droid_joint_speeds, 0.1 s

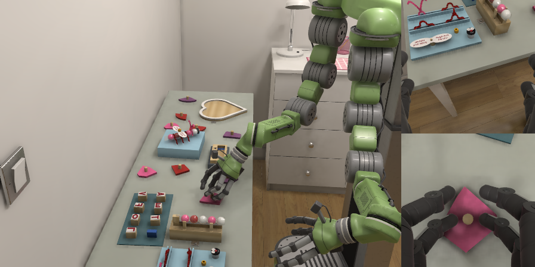R joints -46 8 27 65 1 -78 146, 555 175 36, 62 16 -77, 26 -97 0, 25, tips 18 -21 146, 18 20 146, -18 20 146, -18 -20 146. L joints 76 10 34 59 115 -139 57, 388 565 138, 76 -40 -52, -48 -88 -3, 126, tips 18 74 147, 18 -74 147, -18 -74 147, -18 74 147. Torso joints 666. Base. Camera 648 1430 899, -5 -89 -45, -100 6 -1

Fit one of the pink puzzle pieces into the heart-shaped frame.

[0.00, 0.00, 0.00, 0.00, 0.00, 0.00, 0.00, 0.86, 0.000, 0.010, 0.001, 0.000, 0.000, 0.000, 0.000, 0.000, 0.000, 0.000, 0.000, 0.000, 0.00, 0.00, 0.00, 0.00, 0.00, 0.00, 0.00, 0.00, 0.000, 0.000, 0.000, 0.000, 0.000, 0.000, 0.000, 0.000, 0.000, 0.000, 0.000, 0.000, 0.000, 0.000, 0.000, 0.00]
